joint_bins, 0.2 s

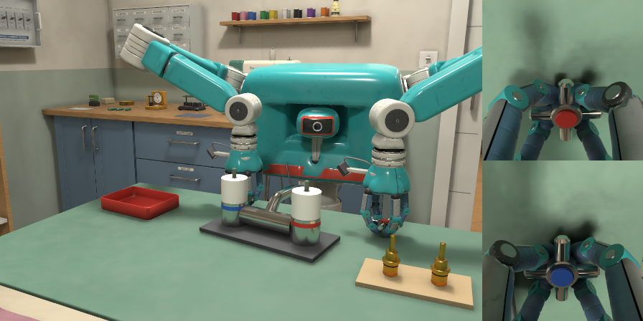R joints 109 46 -102 121 -81 62 147, 358 -111 17, -1 -1 -100, -56 83 0, 15, tips 0 -17 122, 15 0 123, 0 11 121, -12 0 121. L joints 109 58 -110 116 -78 61 -78, 416 201 18, 0 1 -100, -86 -50 -1, 15, tips 0 15 123, 13 0 122, 0 -13 122, -15 0 123. Torso joints 342. Base. Camera 1262 230 338, -91 -35 -23, -36 93 0

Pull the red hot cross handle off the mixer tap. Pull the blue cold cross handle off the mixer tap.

128 128 128 128 128 128 128 17 128 108 141 158 128 151 127 154 147 102 128 148 128 128 128 128 128 128 128 16 128 150 142 154 126 148 130 102 148 98 126 151 128 128 128 128
